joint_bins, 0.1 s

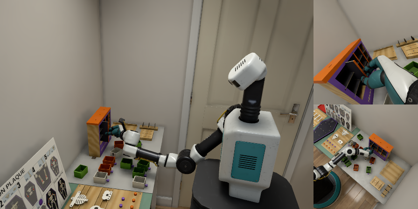R joints 35 -6 65 -61 -44 133, 720 -253 139, 91 7 -40, 10 -99 4, 0, tips 15 39 124, 24 52 125, 6 53 125, -10 43 56, -22 42 51. Torso joints 315. Base. Camera 134 800 831, 25 -89 -39, -96 -29 5

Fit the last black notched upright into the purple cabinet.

132 128 120 125 129 133 0 128 128 128 128 128 128 128 128 128 128 128 128 128 128 128 128 128 128 128
